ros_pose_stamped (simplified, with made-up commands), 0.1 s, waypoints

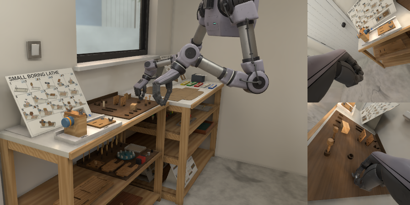R 399 -524 23, -5 -7 -100, 83 56 -8, 0, tips 14 38 123, 21 53 125, 5 44 69, -11 40 61, -27 38 56. L 345 322 213, -3 16 -99, -100 5 4, 0, tips 14 -41 123, 21 -51 125, 5 -50 125, -11 -51 122, -29 -52 109. Base. Camera 477 1411 493, -9 -96 -25, -100 8 4
right_pose: {position: {x: 0.3985, y: -0.5243, z: 0.0235}, orientation: {x: -0.469, y: -0.882, z: 0.040, w: 0.006}}
right_gripper: {position: 0.0000}
right_thumb: {thumb_x: 0.0137, thumb_y: 0.0382, thumb_z: 0.1234}
right_index: {index_x: 0.0209, index_y: 0.0529, index_z: 0.1252}
right_middle: {middle_x: 0.0050, middle_y: 0.0436, middle_z: 0.0694}
right_ring: {ring_x: -0.0114, ring_y: 0.0400, ring_z: 0.0612}
right_little: {little_x: -0.0272, little_y: 0.0378, little_z: 0.0559}
left_pose: {position: {x: 0.3451, y: 0.3216, z: 0.2128}, orientation: {x: -0.685, y: 0.724, z: 0.070, w: 0.045}}
left_gripper: {position: 0.0000}
left_thumb: {thumb_x: 0.0143, thumb_y: -0.0410, thumb_z: 0.1234}
left_index: {index_x: 0.0207, index_y: -0.0510, index_z: 0.1250}
left_middle: {middle_x: 0.0050, middle_y: -0.0502, middle_z: 0.1254}
left_ring: {ring_x: -0.0111, ring_y: -0.0508, ring_z: 0.1218}
left_little: {little_x: -0.0291, little_y: -0.0520, little_z: 0.1094}
base: {forward: 0.0000, left: 0.0000, turn_left: 0.000}

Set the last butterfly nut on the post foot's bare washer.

right_pose: {position: {x: 0.3985, y: -0.5243, z: 0.0295}, orientation: {x: -0.469, y: -0.882, z: 0.040, w: 0.006}}
right_thumb: {thumb_x: 0.0166, thumb_y: 0.0483, thumb_z: 0.1199}
right_index: {index_x: 0.0200, index_y: 0.0424, index_z: 0.1206}
right_middle: {middle_x: 0.0050, middle_y: 0.0436, middle_z: 0.0655}
right_ring: {ring_x: -0.0114, ring_y: 0.0410, ring_z: 0.0573}
right_little: {little_x: -0.0272, little_y: 0.0388, little_z: 0.0532}
left_pose: {position: {x: 0.3460, y: 0.3219, z: 0.2131}, orientation: {x: -0.685, y: 0.724, z: 0.070, w: 0.044}}
left_gripper: {position: 0.0003}
left_thumb: {thumb_x: 0.0151, thumb_y: -0.0441, thumb_z: 0.1229}
left_index: {index_x: 0.0207, index_y: -0.0484, index_z: 0.1243}
left_middle: {middle_x: 0.0050, middle_y: -0.0494, middle_z: 0.1250}
left_ring: {ring_x: -0.0114, ring_y: -0.0507, ring_z: 0.1218}
base: {forward: -0.0003, left: -0.0002, turn_left: 0.000}
